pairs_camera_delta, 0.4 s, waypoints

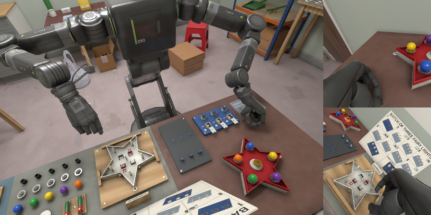R -233 75 592, 8 67 74, 67 52 -54, 17, tips 15 24 124, 15 69 125, 7 43 74, -10 40 66, -21 39 60. L 393 82 725, -8 91 41, -93 -21 29, 0, tips 17 -38 106, 19 -54 108, 6 -43 70, -10 -40 62, -22 -40 56. Base. Camera 1420, -8 -67 -74

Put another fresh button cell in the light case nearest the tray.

R: position x=+0 y=+0 z=+0 rotation rx=+0.0 ry=-0.4 rz=-0.5 grip=-1 thumb thumb_x=+0 thumb_y=+0 thumb_z=+0 index index_x=+0 index_y=+0 index_z=+0 middle middle_x=+0 middle_y=+0 middle_z=+0 ring ring_x=+0 ring_y=+0 ring_z=+0 little little_x=+0 little_y=+1 little_z=-1 | L: position x=-16 y=-23 z=-4 rotation rx=-0.3 ry=+7.3 rz=+5.4 grip=+1 thumb thumb_x=+0 thumb_y=-4 thumb_z=-2 index index_x=+0 index_y=+3 index_z=-2 middle middle_x=+0 middle_y=+0 middle_z=-1 ring ring_x=+0 ring_y=-1 ring_z=-1 little little_x=+1 little_y=-1 little_z=-1 | base forward=-1 left=+1 turn_left=+0.0
